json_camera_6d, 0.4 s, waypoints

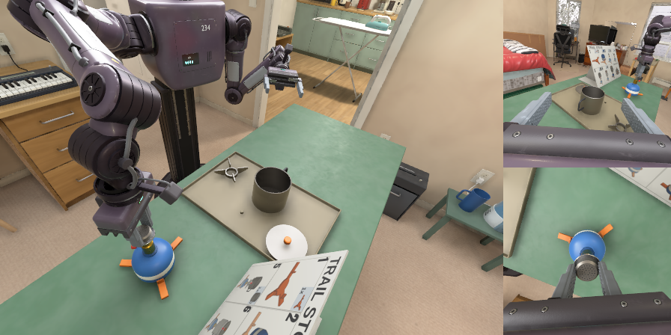R -221 129 455, -9 73 68, -9 67 -74, 34. L 115 -267 792, 1 77 -63, -99 -9 -12, 110. Base. Camera 575, 9 -73 -67
{"right": {"position": [-0.221, 0.129, 0.455], "rotation": [0.992, 0.126, -0.007, -0.090, 0.669, -0.738], "gripper": 0.034}, "left": {"position": [0.115, -0.267, 0.792], "rotation": [0.150, -0.629, -0.763, -0.989, -0.087, -0.123], "gripper": 0.110}, "base": [0.000, 0.000, 0.000]}

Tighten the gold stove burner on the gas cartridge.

{"right": {"position": [-0.222, 0.130, 0.457], "rotation": [0.705, 0.525, -0.477, -0.704, 0.434, -0.562], "gripper": 0.000}, "left": {"position": [0.115, -0.267, 0.792], "rotation": [0.150, -0.630, -0.762, -0.989, -0.087, -0.123], "gripper": 0.110}, "base": [0.000, 0.000, 0.000]}
